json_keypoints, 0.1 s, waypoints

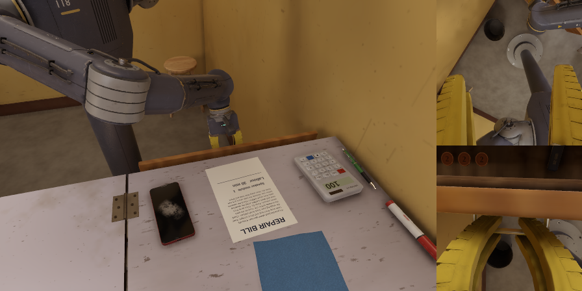R 530 102 55, 34 -15 -93, -64 -76 -12, 21. L 369 247 570, 0 0 -100, 15 -99 0, 110. Camera 883 -385 670, -47 57 -68, 78 63 -1
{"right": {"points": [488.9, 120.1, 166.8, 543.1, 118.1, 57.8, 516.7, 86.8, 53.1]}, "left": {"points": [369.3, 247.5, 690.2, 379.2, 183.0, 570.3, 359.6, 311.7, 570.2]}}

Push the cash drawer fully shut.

{"right": {"points": [515.1, 99.9, 169.0, 565.9, 99.3, 58.5, 541.0, 68.9, 54.3]}, "left": {"points": [369.3, 247.4, 690.2, 379.1, 183.1, 570.2, 359.5, 311.8, 570.2]}}
